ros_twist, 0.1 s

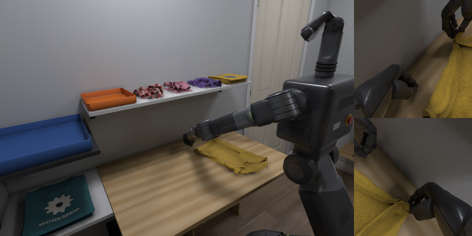R 680 -83 818, 24 9 -97, 91 33 26, 0, tips 15 42 122, 22 55 125, 4 53 124, -12 51 121, -28 53 110. L 670 153 814, 24 -9 -97, -90 34 -26, 0, tips 14 -43 124, 21 -52 126, 4 -50 126, -13 -50 122, -28 -53 109. Base. Camera -363 877 1493, 80 -48 -35, -53 -85 -5

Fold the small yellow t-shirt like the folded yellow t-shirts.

right_twist: {linear: {x: -0.004, y: 0.001, z: -0.003}, angular: {x: 0.00, y: 0.00, z: 0.00}}
right_gripper: {position: 0.000}
right_thumb: {thumb_x: 0.000, thumb_y: 0.000, thumb_z: 0.000}
right_index: {index_x: 0.000, index_y: 0.000, index_z: 0.000}
right_middle: {middle_x: 0.000, middle_y: 0.000, middle_z: 0.000}
right_ring: {ring_x: 0.000, ring_y: 0.000, ring_z: 0.000}
right_little: {little_x: 0.000, little_y: 0.000, little_z: 0.000}
left_twist: {linear: {x: 0.000, y: 0.000, z: 0.000}, angular: {x: 0.00, y: 0.00, z: 0.00}}
left_gripper: {position: 0.000}
left_thumb: {thumb_x: 0.002, thumb_y: -0.006, thumb_z: -0.011}
left_index: {index_x: 0.000, index_y: 0.000, index_z: 0.000}
left_middle: {middle_x: 0.000, middle_y: 0.000, middle_z: 0.000}
left_ring: {ring_x: 0.000, ring_y: 0.000, ring_z: 0.000}
left_little: {little_x: 0.000, little_y: 0.000, little_z: 0.000}
cmd_vel: {linear: {x: 0.000, y: 0.000}, angular: {z: 0.00}}
